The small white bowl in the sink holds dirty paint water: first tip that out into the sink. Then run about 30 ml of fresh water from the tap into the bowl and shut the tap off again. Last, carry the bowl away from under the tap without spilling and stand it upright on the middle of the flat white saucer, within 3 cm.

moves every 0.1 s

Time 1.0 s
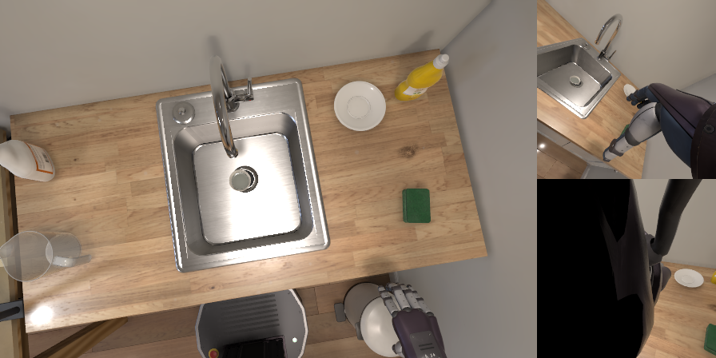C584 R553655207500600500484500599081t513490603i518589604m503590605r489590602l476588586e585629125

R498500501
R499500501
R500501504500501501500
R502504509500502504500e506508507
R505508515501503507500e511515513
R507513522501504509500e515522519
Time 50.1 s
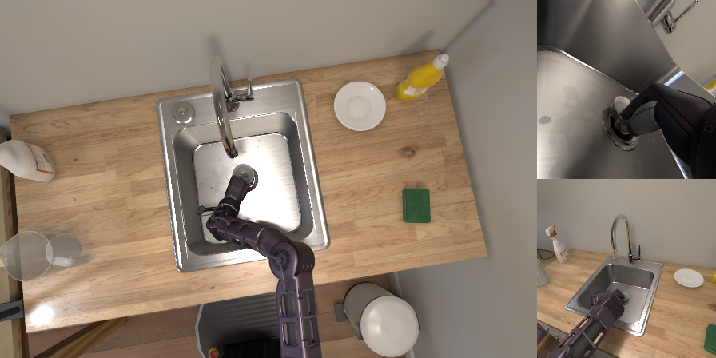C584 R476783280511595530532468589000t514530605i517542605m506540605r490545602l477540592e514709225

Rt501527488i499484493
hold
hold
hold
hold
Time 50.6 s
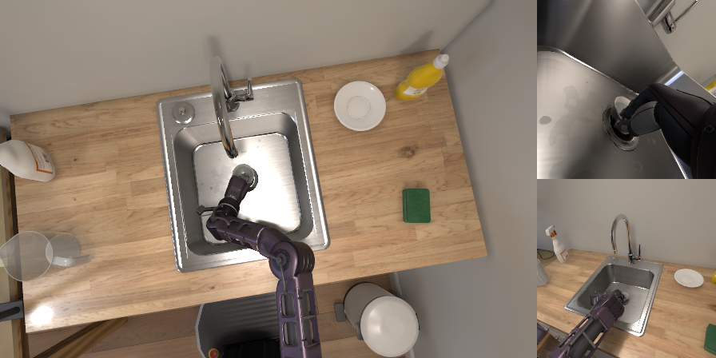C584 R476783280511595530532468589000t514530605i517542605m502540605r489545602l477540592e514709225

hold
hold
hold
hold
hold
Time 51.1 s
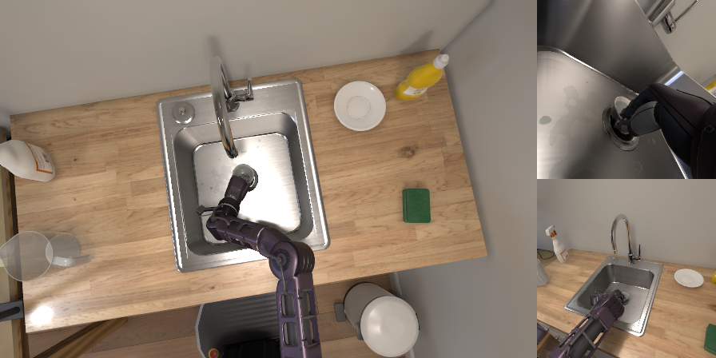C584 R476783280511595530532468589000t514530605i517542605m502540605r489545602l477540592e514709225

hold
hold
hold
hold
hold
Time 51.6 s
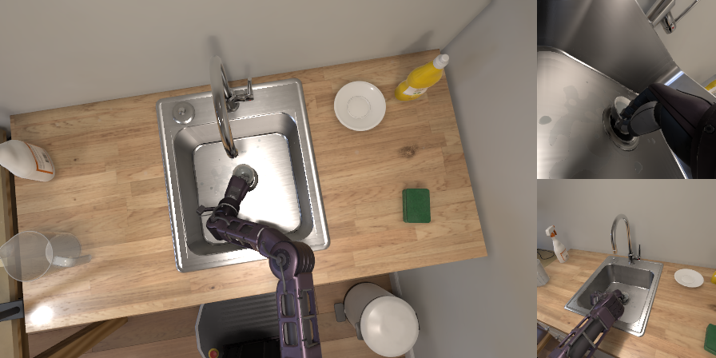C584 R476783280511595530532468589000t514530605i517542605m502540605r489545602l477540592e514709225

hold
hold
hold
hold
hold
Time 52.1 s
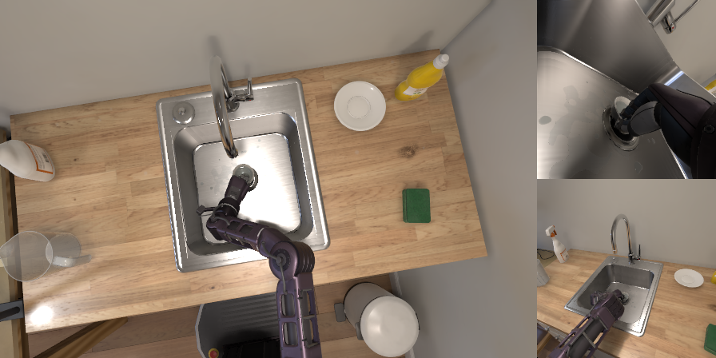C584 R476783280511595530532468589000t514530605i517542605m502540605r489545602l477540592e514709225

hold
hold
hold
hold
hold
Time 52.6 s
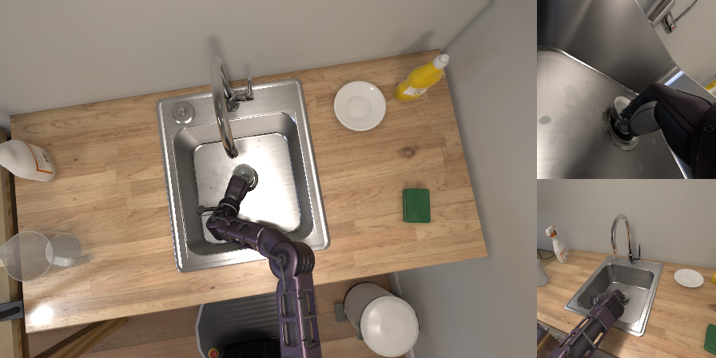C584 R476783280511595530532468589000t514530605i517542605m502540605r489545602l477540592e514709225

hold
hold
hold
R500499499
R500498500501500500500
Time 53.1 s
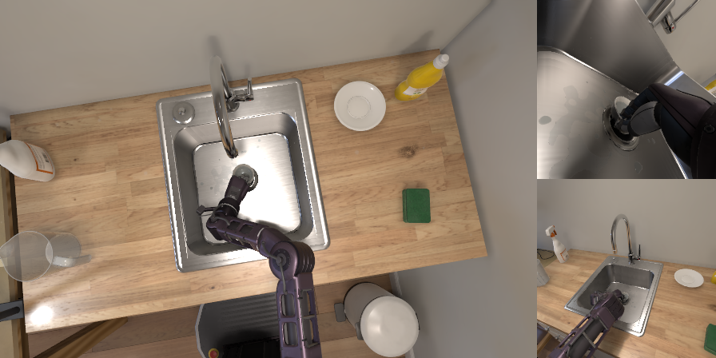C584 R476783280511595530532468589000t514530605i517542605m502540605r489545602l477540592e514709225

R500497500502500499500
R500496501t501521492i499488495m502495497
R499495500502500499500
hold
R499497500
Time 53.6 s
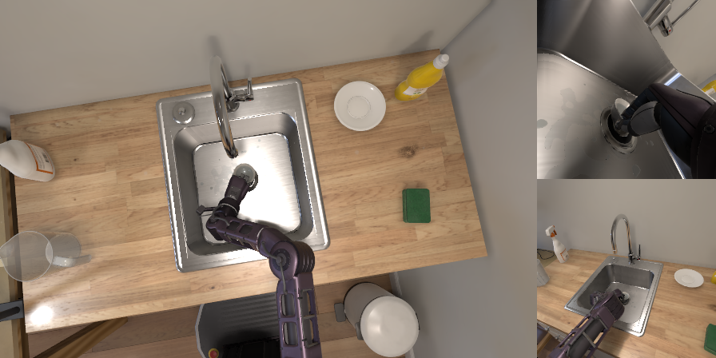C584 R476782280512594532532466588000t514530605i514542605m504540605r490544602l477540592e514709225

hold
hold
hold
hold
hold
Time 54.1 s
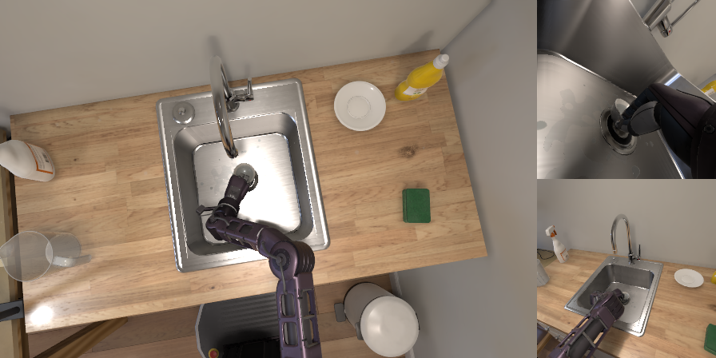C584 R476782281512594532532466588000t514530605i514542605m504540605r490544602l477540592e514709225

hold
hold
hold
hold
hold
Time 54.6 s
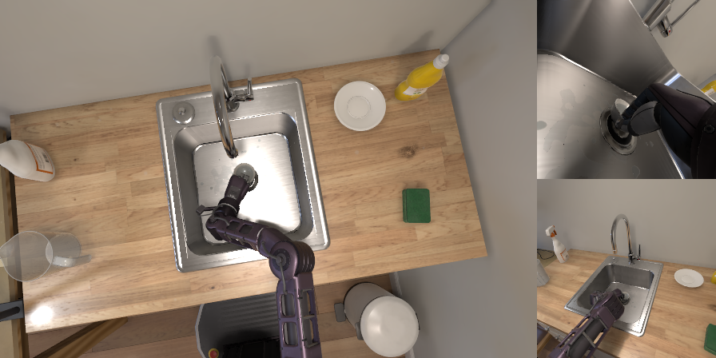C584 R476782281512594532532465588000t514530605i514542605m504540605r490544602l477540592e514709225

R500500499
R499501500
R499502500499500500500
R498503500498500501500e497499500
R499503500
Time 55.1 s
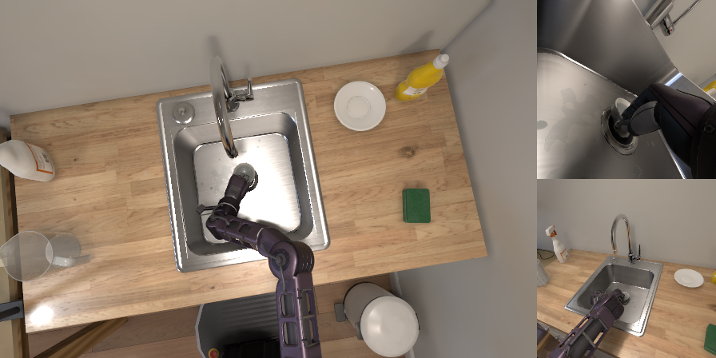C584 R476783281512594531532467589000t514530605i514542605m504540605r490544601l477540592e514709225

R499502500
R499501500499500500500t501520492
Rt500513495i503494498m500500499r500503501l498506501
Rt499501498i503504500m500507501r500506500l499512501
Rt499492499i502513500m500515500r499510501l500517500
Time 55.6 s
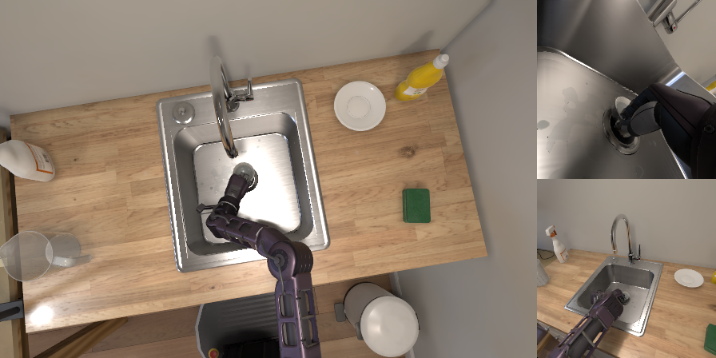C584 R476783281511595530532468589001t514530605i517544606m504543605r490547602l475545593e513709225

Rt499490499i501514499r500508500l501515499
Rt499490500i501513499m500511499r500509500l501509499
R500499499t500495500i500506500m500505500l501504499
Rt500499500i500501500
hold
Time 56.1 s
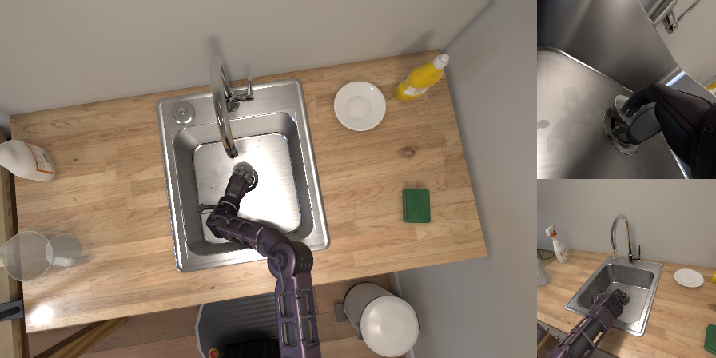C584 R476783281511595530532468589025t513520604i518559605m504557605r489558602l477559592e513709225

hold
hold
hold
hold
hold
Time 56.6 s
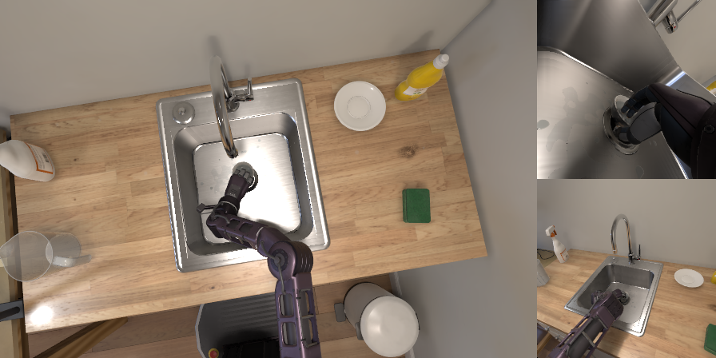C584 R476783281511595530532468589024t513521604i518558605m504557605r489558602l477559592e513709225

hold
hold
hold
hold
hold
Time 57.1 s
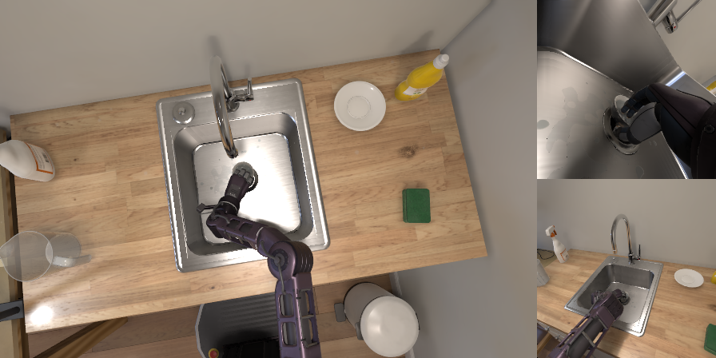C584 R476783281511595530532468589024t513521604i518558605m504557605r489558602l477559592e513709225

hold
hold
hold
hold
hold
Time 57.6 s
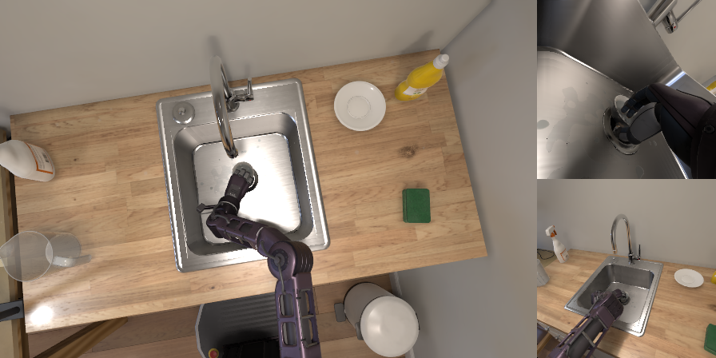C584 R476783281511595530532468589024t513521604i518558605m504557605r489558602l477559592e513709225

hold
R499496499500499500500
R499493499499498500500
R499488499498497501500
R499484498497496501500
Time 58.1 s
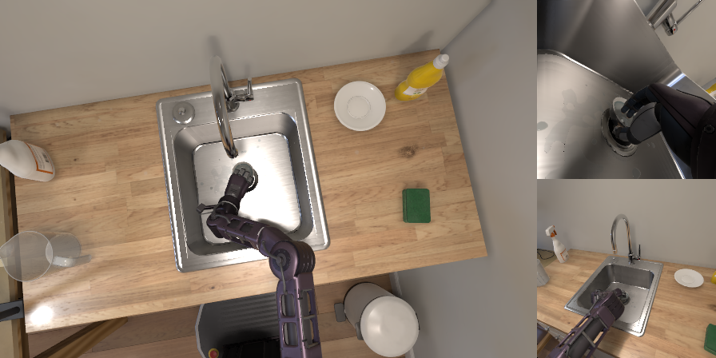C584 R476782281510595529531469590024t513521604i518558605m504557605r489558602l477559592e515707225

R498481498497495501500
R498480498496494501500
R498485498496495501500
R499489498497497501500
R499494498499498500500
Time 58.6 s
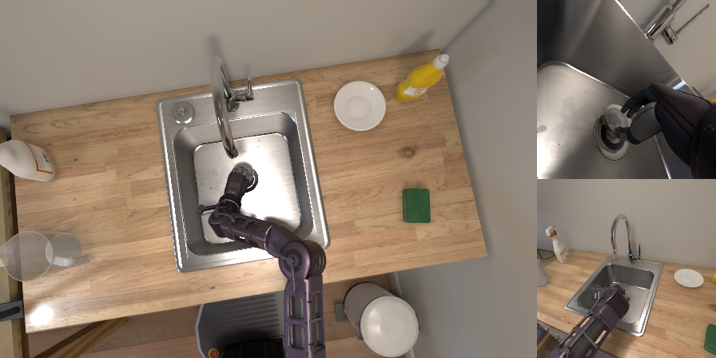C584 R475774281506597524524475594024t513521604i518558605m504557605r489558602l477559592e520701226

hold
R499500499
hold
hold
hold
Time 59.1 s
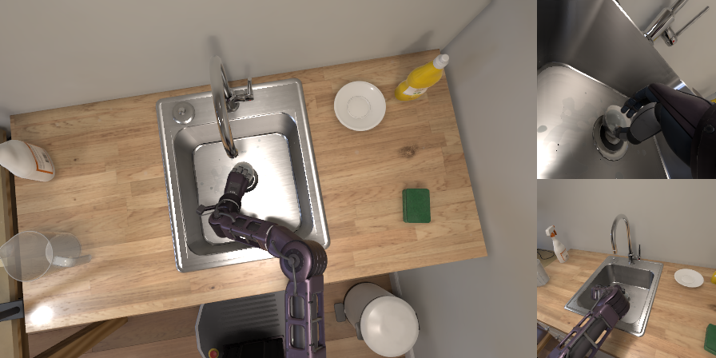C584 R475773281506597524523475594024t513521604i518558605m504557605r489558602l477559592e520700226

R499499499500500499500t500493500i500507500m500507500r500507500l500507500
R499499500500498497500t500481500i500519500m500518500r500519500l500516500e496495500
R500499501499496493500t500473501i500529500m500527501r500522501l500523497
R500499502499495490500m500522500r500517500l500517495
R500498503499494486500t500487499m500514499r500510500l500510496e491503500
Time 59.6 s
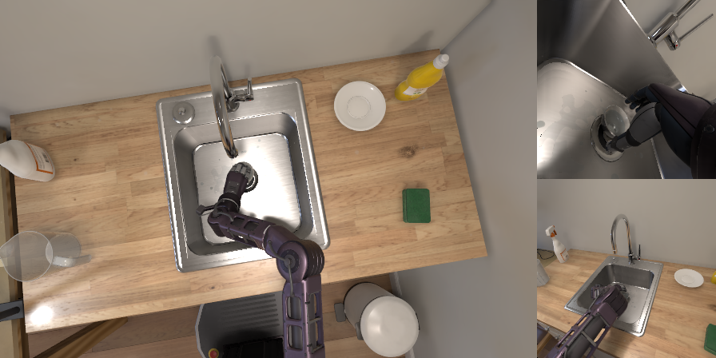C584 R475773281512596523517475595075t513496605i518585605m504582606r489580603l477581589e518699226

R500498503499492485500r500508499l500505498
R499499503499491484500l500502499
R500499503499492484500l500502499
R500499503499492483500r500501500e492506499
R500500503499492483500
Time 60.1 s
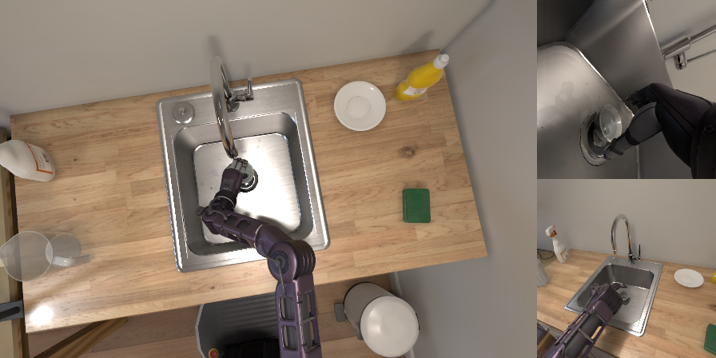C584 R476773283534591525497475597081t512491604i518587605m503588605r489588602l476587586e513700226

R500501503499491484500
R499502502499491484500
R498502501499492484500
R497503500499492484500e490509498
R497504500499492484500e492513498
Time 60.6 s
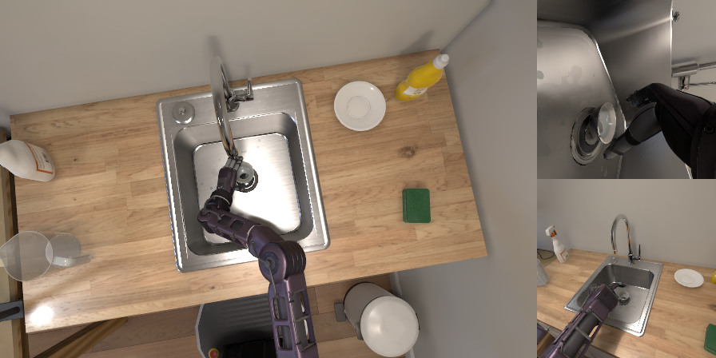C584 R477774285552581529479479596081t512491604i518587605m503588605r489588602l476587586e508703225

R497505500499492484500e493513497
R497505500499491484500e490512498
R497504500499491484500e494511497
R498504500499492485500
R498503500500494488500
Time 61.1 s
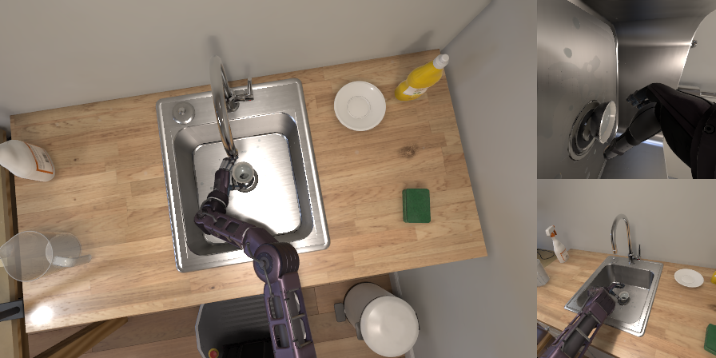C584 R476776285568564536460490591081t512491604i518587605m503588605r489588602l476587586e505709224

R498503499500495491500
R498501499500497494500e498506499
R499501499
hold
hold
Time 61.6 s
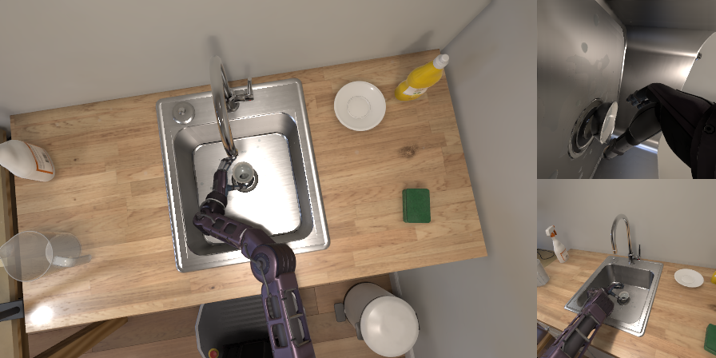C584 R476776286572557540455495589081t512491604i518587605m503588605r489588602l476587586e503711223

hold
R501502500
R502506500
R504511501
R505515502e505517496
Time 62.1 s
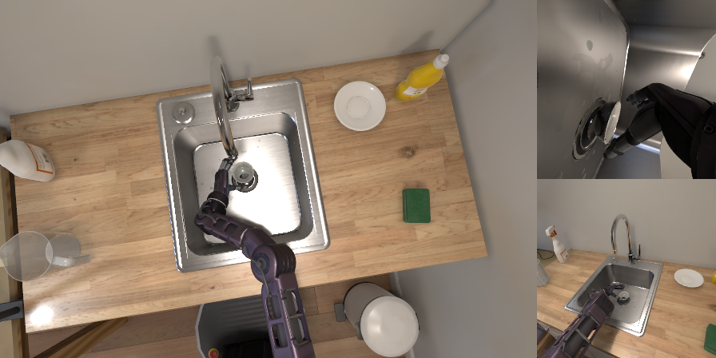C584 R476778286572557540455495589081t512491604i518587605m503588605r489588602l476587586e503712223

R505516502e504521496
R505514501e505518496
R504509501e503512497
R502505500e503509498
R501502500
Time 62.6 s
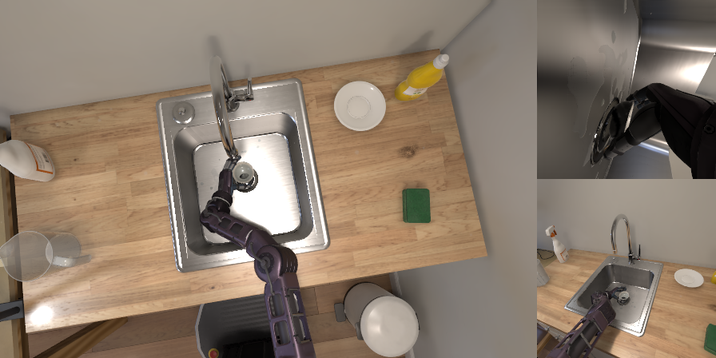C584 R479784287572557539455495589081t512491604i518587605m503588605r489588602l476587586e505720221

hold
hold
Rt500507500i500496500m500494500r500494500l500497502
Ri500496500
Rt500506500i500497500m500494500r500495500l500496502
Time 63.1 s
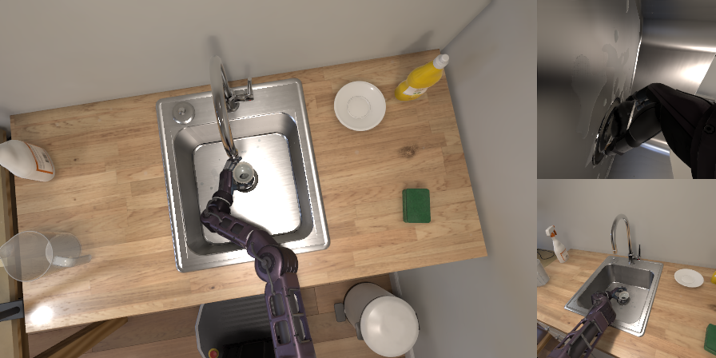C584 R479785287572557540455494589073t513497604i518582606m504583605r489583602l476585587e505720221

Rt500506500i500501499m500495500r500494500l500496502
Rt500506500m500495500r500494500
Rt500506500i500503498m500495500r500494500
Rt500501500i500508498m500495500r500495500l500497501
Rm500499500r500494500l501497501
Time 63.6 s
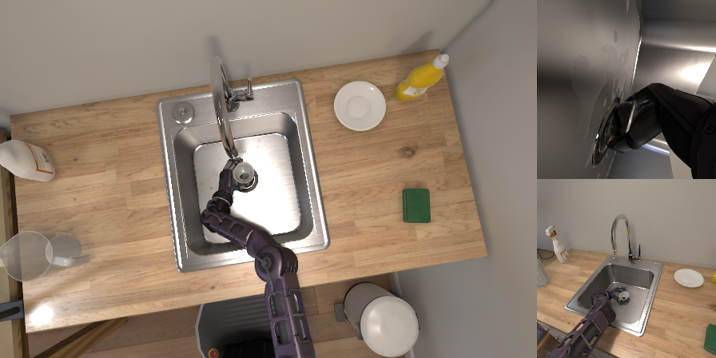C584 R479785287572557540455494589064t513503604i517581607m504577605r489575602l476580590e505720221

Rt500506500i500504499m500499500r500502500
Rt500512500i500498500m500498500
Rt500514500i500495501m500497500
Ri500496501m500494500r500501500l500499501
Rt499508500i500497501m500491500r500498500l500498501
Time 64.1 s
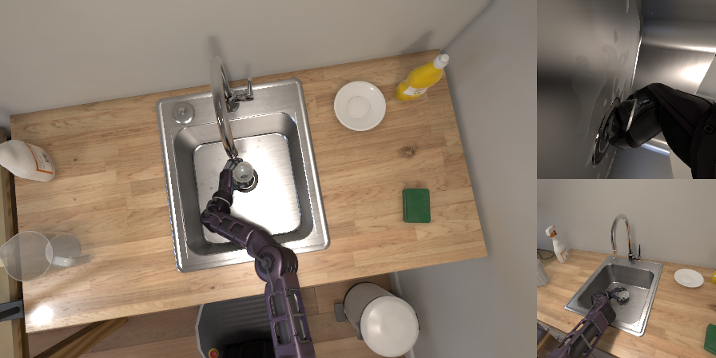C584 R479785287572557540455494589060t514508604i517582606m504580605r489577602l477578590e506720221

hold
Rt499508500m500490500
hold
hold
hold
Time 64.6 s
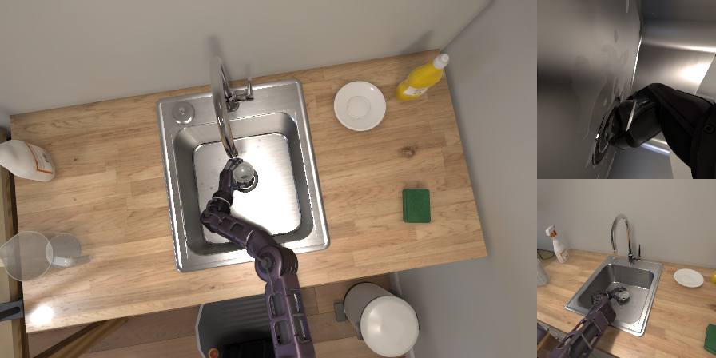C584 R479785287572557540455494589060t514507605i517580607m503578605r489575602l477576591e506720221

hold
hold
hold
R499498499
R500496500t498510499m501492499
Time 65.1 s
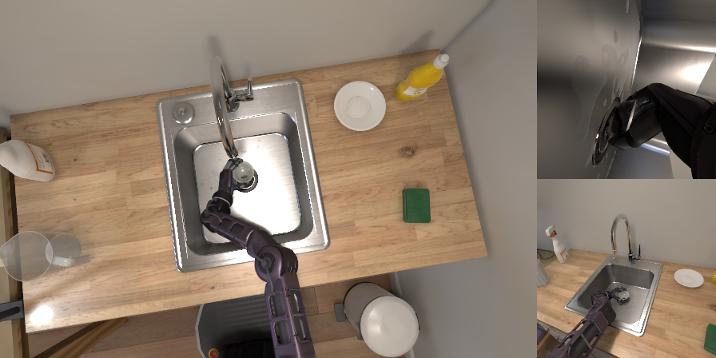C584 R479785287572557540455494589060t514507605i517580607m503578605r489575602l477576591e506720221

R500493500
R501491501
R501490501
R502490501
R501492500
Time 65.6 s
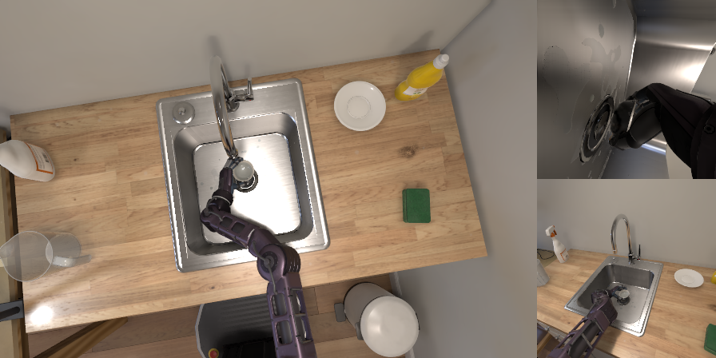C584 R479782288572557540455494589059t513507604i518580607m504578605r489575602l477576591e507718222

R500494500
R499497499
hold
hold
hold
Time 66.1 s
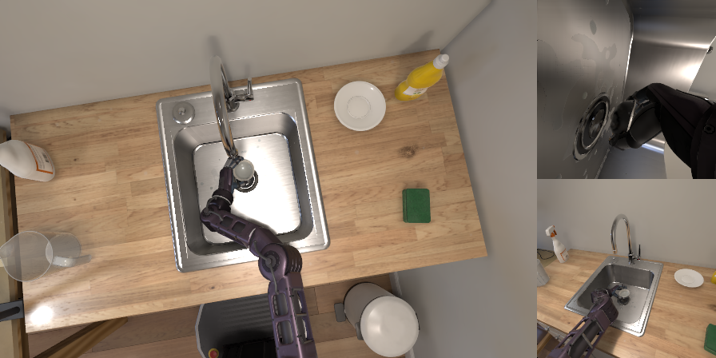C584 R480780288572557540455494589059t513507604i518580607m504578605r489575602l477576591e508717222

hold
hold
hold
hold
hold
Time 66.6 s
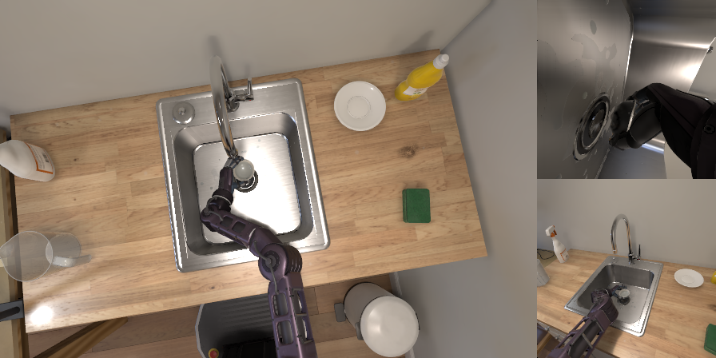C584 R480780288572557540455494589059t513507604i518580607m504578605r489575602l477576591e508717222

hold
hold
hold
hold
hold
